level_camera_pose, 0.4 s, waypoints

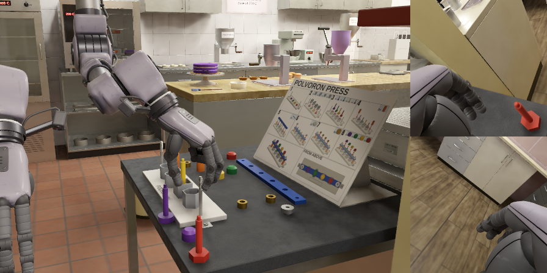R -245 273 466, 0 100 0, 36 0 -93, 96, tips 15 -12 123, 26 105 124, 5 106 125, -16 106 122, -40 102 103. L -23 266 689, 1 100 0, -97 1 25, 39, tips 15 -20 124, 23 -73 126, 5 -73 125, -11 -40 66, -27 -38 59. Base. Camera 397, 0 25 97, 100 0 0
R439568366500600500536500407096t500500500i500500500m500500500r500500500l500500500 L494567422501600500403501525039t500500500i500500500m500500500r500500500l500500500 B500500500

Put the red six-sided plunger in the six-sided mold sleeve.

L497572409501600500408501539039l500500499
